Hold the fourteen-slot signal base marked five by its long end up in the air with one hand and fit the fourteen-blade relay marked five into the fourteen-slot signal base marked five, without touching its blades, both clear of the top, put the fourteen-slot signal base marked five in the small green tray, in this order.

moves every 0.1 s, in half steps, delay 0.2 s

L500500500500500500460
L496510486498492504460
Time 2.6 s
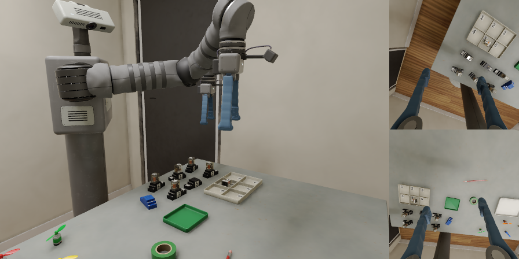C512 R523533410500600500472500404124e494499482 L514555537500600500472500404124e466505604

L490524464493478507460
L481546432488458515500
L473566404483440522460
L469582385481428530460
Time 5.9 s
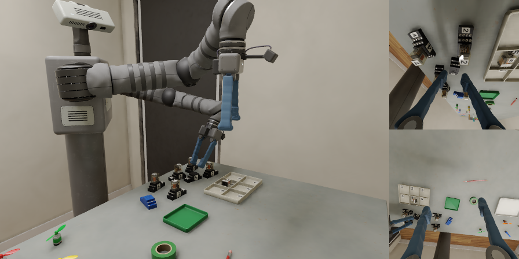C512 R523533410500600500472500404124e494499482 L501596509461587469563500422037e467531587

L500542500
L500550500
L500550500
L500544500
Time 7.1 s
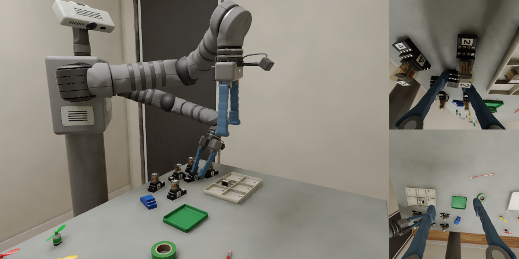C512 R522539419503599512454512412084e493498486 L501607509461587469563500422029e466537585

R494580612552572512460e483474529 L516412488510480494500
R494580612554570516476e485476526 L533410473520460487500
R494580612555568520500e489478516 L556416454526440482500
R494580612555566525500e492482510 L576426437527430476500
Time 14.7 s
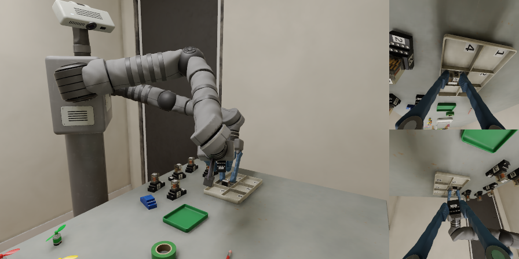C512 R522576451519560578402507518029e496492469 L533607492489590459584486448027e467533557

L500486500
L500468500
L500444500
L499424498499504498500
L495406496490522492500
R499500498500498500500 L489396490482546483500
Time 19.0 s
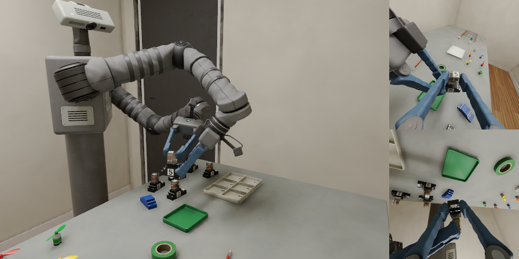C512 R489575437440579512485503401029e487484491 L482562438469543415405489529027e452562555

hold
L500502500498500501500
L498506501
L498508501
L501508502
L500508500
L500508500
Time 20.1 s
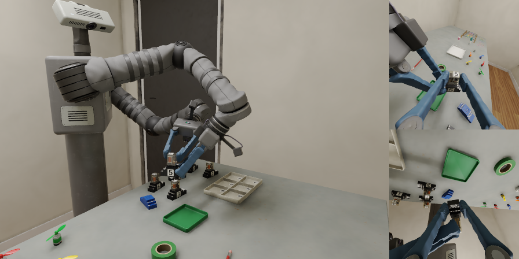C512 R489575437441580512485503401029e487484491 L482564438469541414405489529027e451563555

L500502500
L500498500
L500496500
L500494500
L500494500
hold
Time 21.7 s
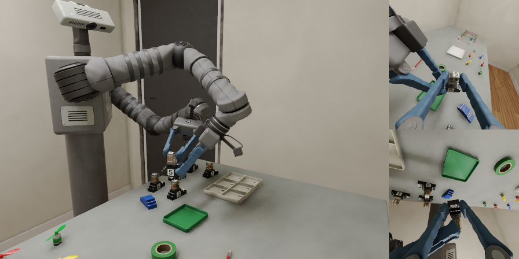C512 R489575437440579512485503401029e488484491 L482563438469542415405489529027e452563555

hold
L501504502
hold
L499504503
L500506500
L500508500502500499500
L500508500
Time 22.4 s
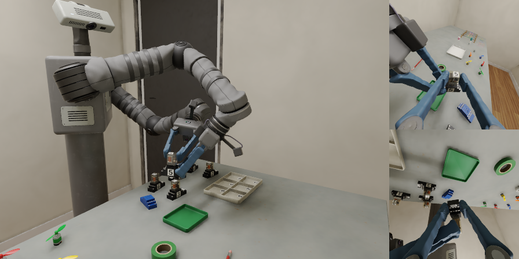C512 R489575437441580512485503401029e487484491 L482563439469542415405489529027e451563555

L500508500
hold
hold
L500506500504500500500
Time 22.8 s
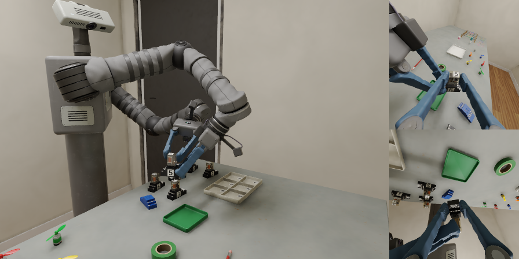C512 R489575437441580512485503401029e487484491 L482564439469542415405489529027e451563555

L499506498508500498500
L499506498511500498500
hold
L501504502497500499500
L500504504487500501500
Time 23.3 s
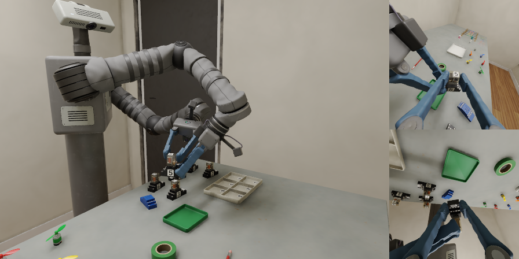C512 R489576437441580512485503401029e487484491 L482564438469545416405489529027e452562555

L501504506485500502500
hold
L500504500504500500500
L501504497515500498500
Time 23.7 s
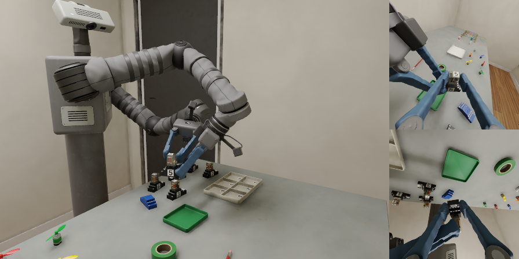C512 R489575437441580512485503401029e487484492 L482564439469540414405490529027e450565555

L500504496517500497500
hold
L500504500503500501500
L501504502496500500500
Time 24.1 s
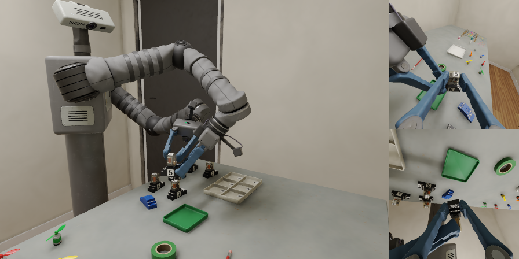C512 R489575437441580512485503401029e487484491 L482564438470544416405489529027e452562555

L502504503494500501500
hold
L501504502
hold
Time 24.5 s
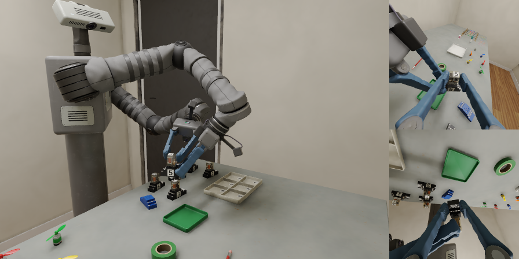C512 R489575437441580512485503401029e487484491 L482564438469543415405490529027e452563555

hold
L500500500
L500498500500500500510
L500498500500500500507
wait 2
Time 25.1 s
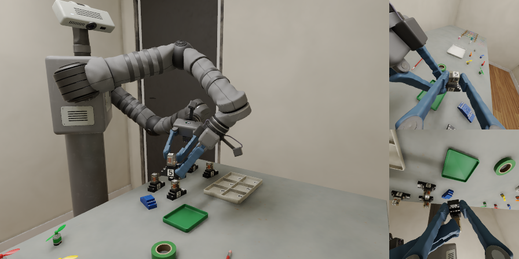C512 R489575437441580512485503401029e487484491 L482564439469542415405490529027e451563555

L501498502
L505492511
L509486525
L515478543
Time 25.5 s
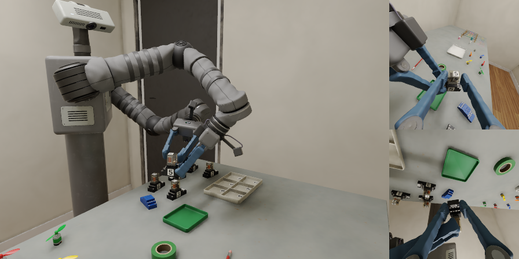C512 R489575437440579512485503401029e488484491 L482564439469542415405490529034e452563555

L519474554499498503500
L519478550501490516500
L514484538500482535522
L508498528501472556500
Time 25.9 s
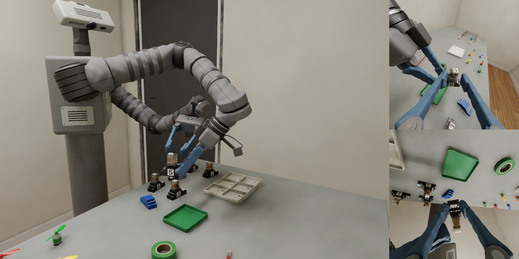C512 R489575437440579512485503401029e488484491 L485560446470542414405488527034e453562561

L503508524503466569540
L500518519501464577540
L498524513499464583521e457550526
L497528507499466585500e453552519
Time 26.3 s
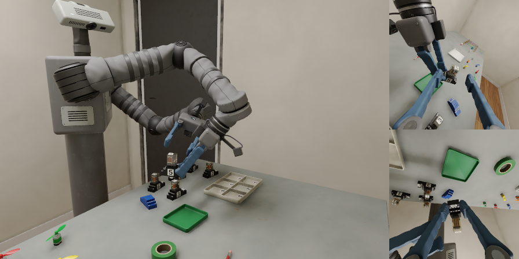C512 R489575437440579512485503401029e488484491 L486560450473533410410457511079e450567567

L497530502499468585500
L493528497497470586500
L493528493495472588500
L493526488494476589500
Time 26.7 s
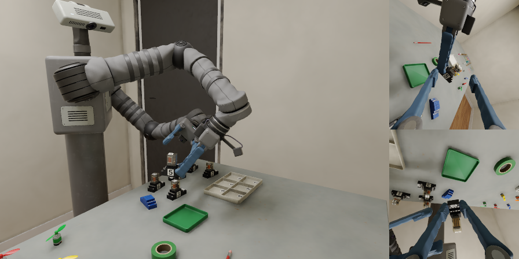C512 R489575437440579512485503401029e488484491 L485565451477521405438421498084e444574570

L492524484494478589500
L493518481494484581500
L494512475494486570500
L494506464496492547500
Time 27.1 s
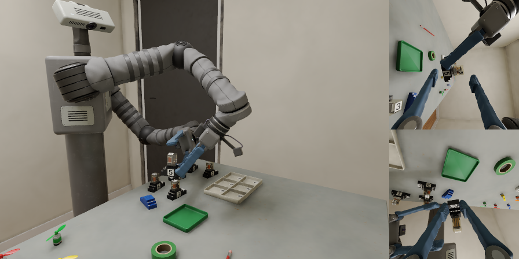C512 R489575437440579512485503401029e488484491 L484569449482508402482402495084e437580570

L492504449
L492502446
L493502450
L494502464
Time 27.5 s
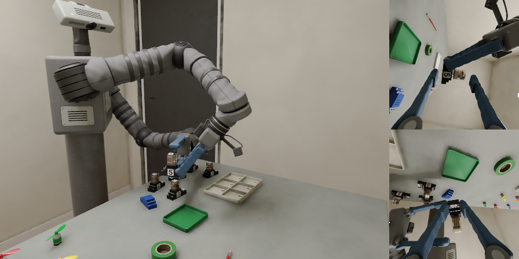C512 R489575437440579512485503401029e487484491 L483569442484503401503400497084e435581565

L496500474500498500460
L498500485500498500460
L499500494500500500460
L499500498500500500460
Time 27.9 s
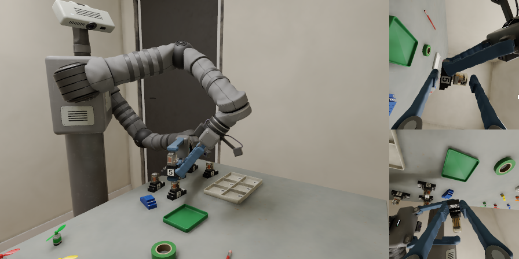C512 R489575437440579512485503401029e487484491 L482569437485503401503400497081e435580561

L500500500500500500460
L500500500500500500460
L500500500500500500460
L500500500498500501460
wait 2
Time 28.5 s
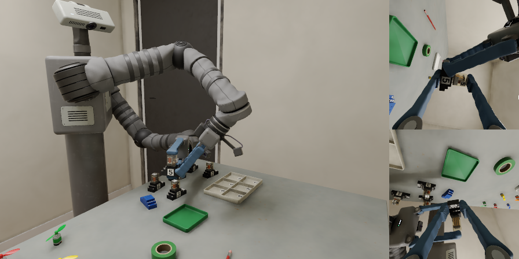C512 R489575437440579511485503401029e488484491 L482570437485503401503400497065e435580561

hold
L500498500500500500500
hold
hold
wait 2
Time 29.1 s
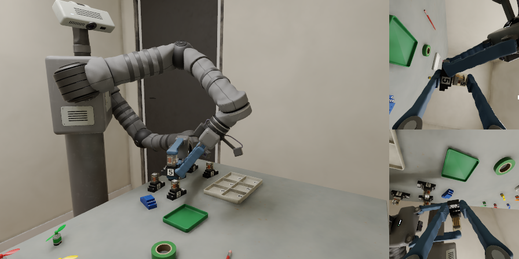C512 R489575437440579511485503401029e488484491 L482570437485503401503400497064e435580561

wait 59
L500500500496500500500
L500500500492500502500
L500500500491500501500
hold
L500498500504500500500
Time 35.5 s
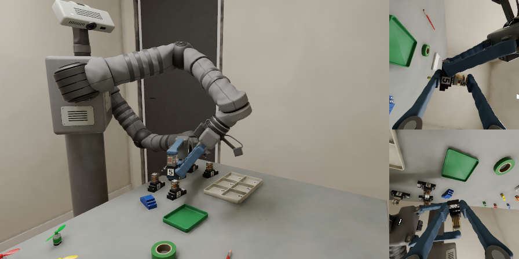C512 R489575437440579511485503401029e488484491 L482570437485500401504400499064e434581560

L499498498513500499500
L499500498515500498500
hold
L500498500496500500500
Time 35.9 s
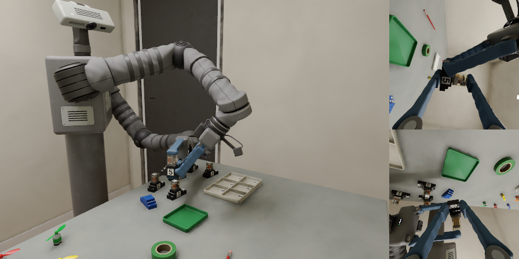C512 R489575437440579512485503401029e488484491 L482570437485505401503400495063e436580562

L501498502485500502500
L501498502483500503500
L500498500489500502500
L500498500503500501500
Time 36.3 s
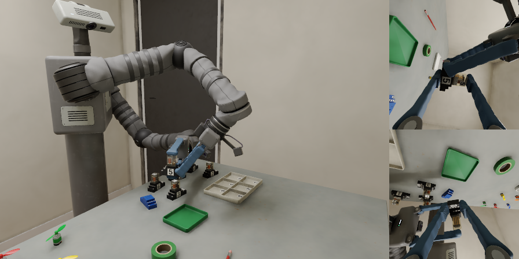C512 R489575437440579511485503401029e488484491 L482570437485501401503400499062e435581561

L500498500512500497500
L500498500513500499500
L500498500
L500498500498500501500
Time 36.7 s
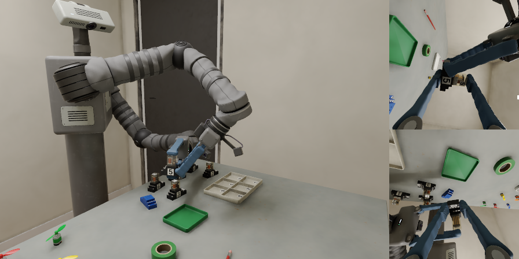C512 R489575437440579512485504401029e488484491 L482570437485504401503400496061e436580562

L500498500488500500500
L500498500487500501500
hold
L500498500497500499500
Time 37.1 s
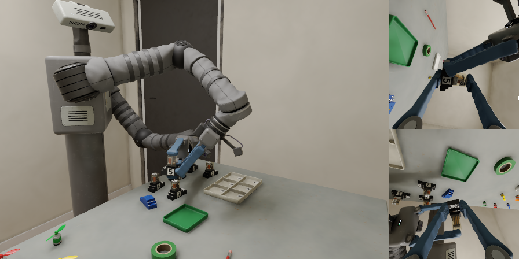C512 R489575437440579511485502401029e487484492 L482570437485502401504400498061e435581561

L500498500503500498500
hold
hold
hold
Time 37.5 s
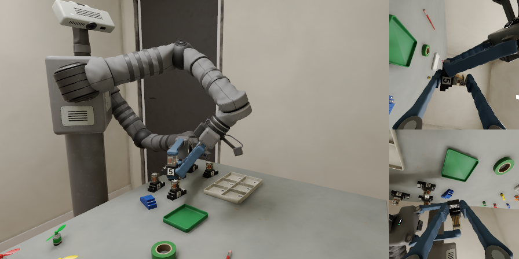C512 R489575437440579511485503401029e487484491 L482570437485502401503400498061e435581561

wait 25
L500498500500500500514
hold
hold
hold
hold
hold
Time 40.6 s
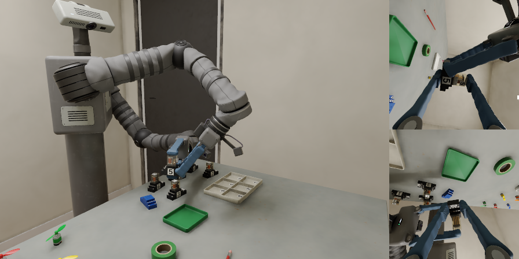C512 R489575437440579512485503401029e488484491 L482569437485502401503400497071e435580561

L500502507
L502502522
L506500541
L509500556
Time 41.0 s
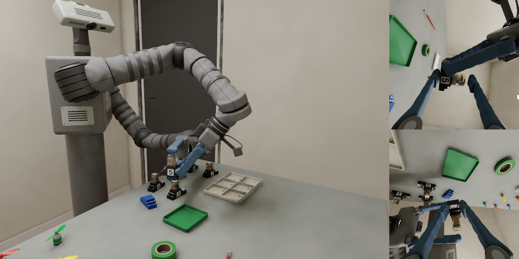C512 R489575437440579512485503401029e487484491 L482569438485502401503400497076e435581562

L509498560502502487500
L508496551504506465500
L508490540506512437500
L508482528506518419500
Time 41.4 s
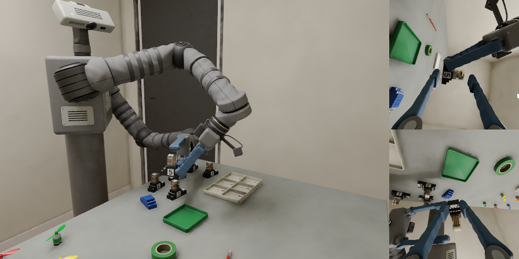C512 R489575437440579512485503401029e488484491 L484569446485504401497400496076e435581569

L507476524508522406500
L508472516506526400500
L506468510505530398480
L508466505504534399500
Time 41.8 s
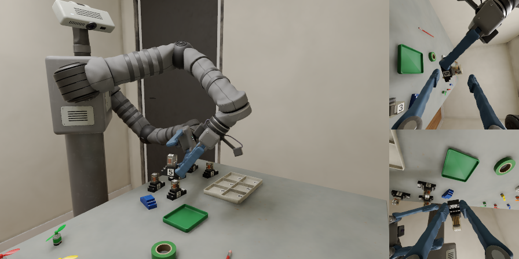C512 R489575437440579512485503401029e488484491 L485566450479516404452413496076e441576571

L505466497502538400460
L505468490501542403500e546446464
L501474483500544408500
L498484478499542418500
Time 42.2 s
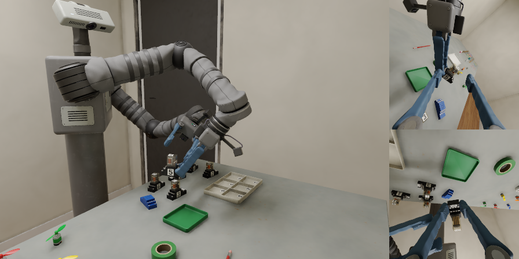C512 R489575437440579512485503401029e487484491 L486561450474530408414450509039e449568568

L492500472500534434500
L486514459500522458500
L482522452
L483522449
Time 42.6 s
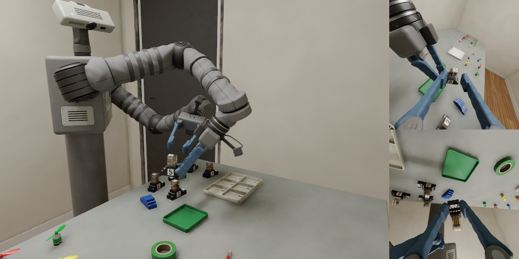C512 R489575437440579512485503401029e487484491 L485560446470541414405486527036e453562561

L488518461
L490512473
L495508484500500500464
hold
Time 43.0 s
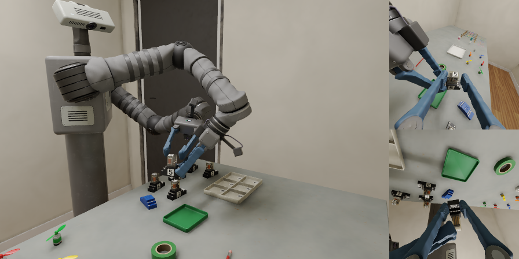C512 R489575437440579512485503401029e487484491 L483563440469542415405490529036e452563556

L498502497
hold
hold
L500500500
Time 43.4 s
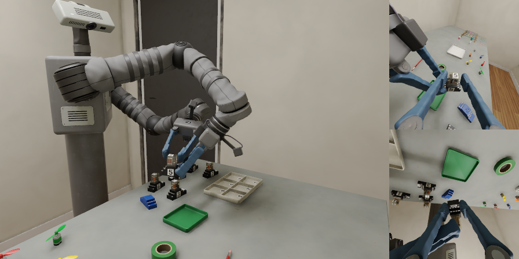C512 R489575437440579512485503401029e487484491 L482563439469542415405490529028e452563555

L500498500
L500496500
L500494500
hold
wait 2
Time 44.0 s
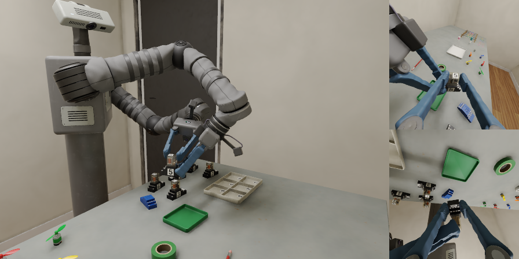C512 R489575437440579512485503401029e487484491 L482563439469542415405489529027e452563555

L500496500500498500510
L500496500500498500508
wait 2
L502502503
L507496515500500500500
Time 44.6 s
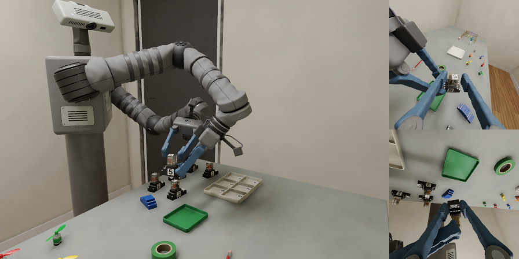C512 R489575437440579512485503401029e488484491 L482562438470542415405489529035e452563555

L511488529
L518476552
R502500499 L523468568500500500525
R512512485 L527464578
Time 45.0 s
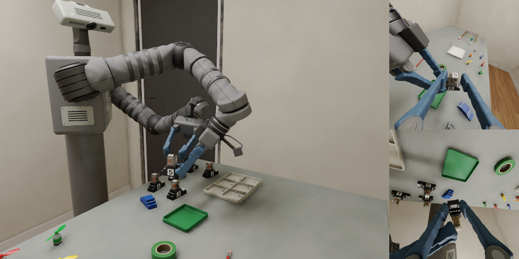C512 R489575437440579512485503401029e488484491 L484561442470542414405489528035e453562558

R527530467499500498500 L527462575
R540566450497500495500 L523468564
R545598439496500493500e537578446 L519474550
R537604449494498494500e529578456 L511484533
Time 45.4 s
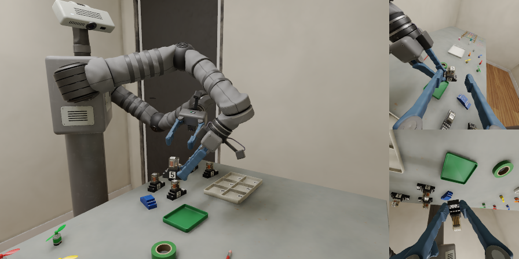C512 R492579433441580512485503401029e490488487 L488555454470542414405490528060e455560567

R524590466496500493500
R512558485
hold
R502512499 L501500502
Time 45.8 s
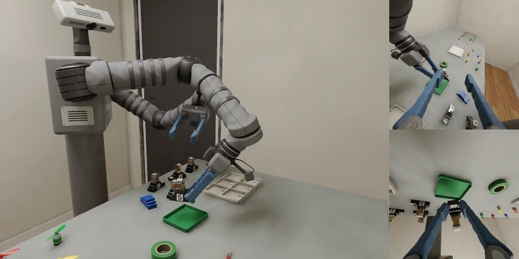C512 R497593427443581510485501401029e494499481 L489553458470542414405490528060e456559570

hold
hold
hold
R499516503
R499534506
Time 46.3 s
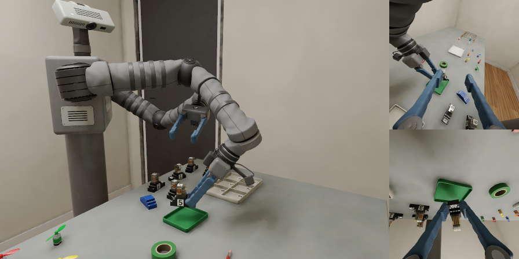C512 R497595427444582510485501401029e494500481 L489553458470542414405489528060e456559570

R500550507
R499556506
R499550503
R500542500
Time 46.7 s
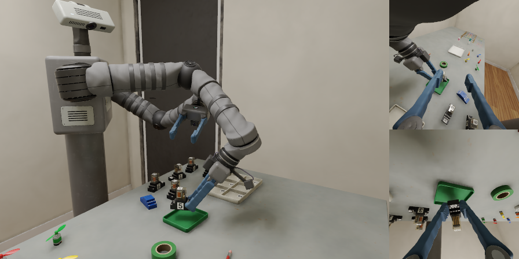C512 R497600427443582509485501401029e495505481 L489553458470542414405489528060e456559570

R500530500
R500522500
hold
hold
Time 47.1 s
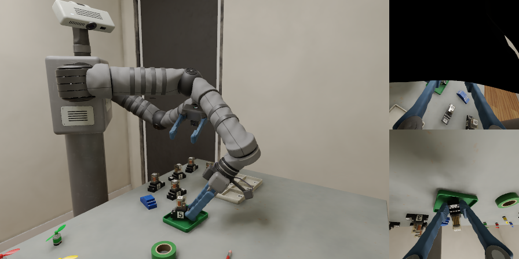C512 R497607428444582510485501401029e495509481 L489553458470542414405489528060e456559570

hold
hold
R500502500500500500510
R500502500500500500509
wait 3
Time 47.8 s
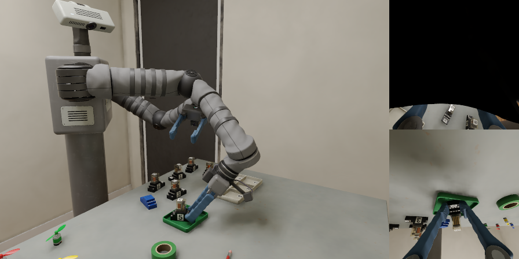C512 R497608428444582509485501401029e495510481 L489553458470542414405489529060e456559570

hold
R500492500e501486497
R500478500
R500454500500500500506
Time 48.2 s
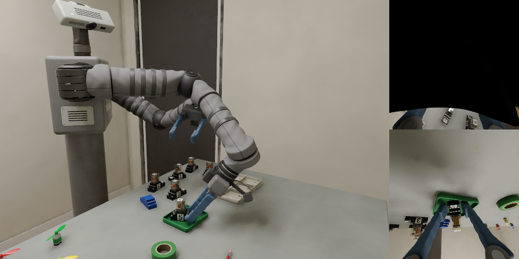C512 R497608428444582509485501401038e495510481 L489553458470542414405489529060e456559570

R500426500
R506400499500500500532
R513376499e490412506
R520374497e489410497
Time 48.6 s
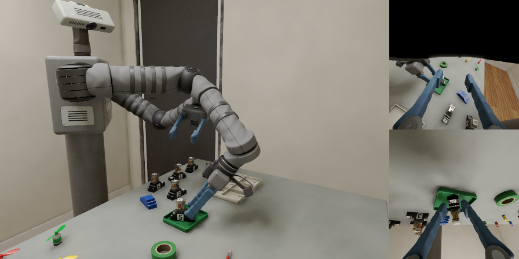C512 R497600428444582509485501401038e494502482 L489553458470542414405489529060e456559570

R523388495e490422492
R520420495e494448490
Re496472490
R506480499
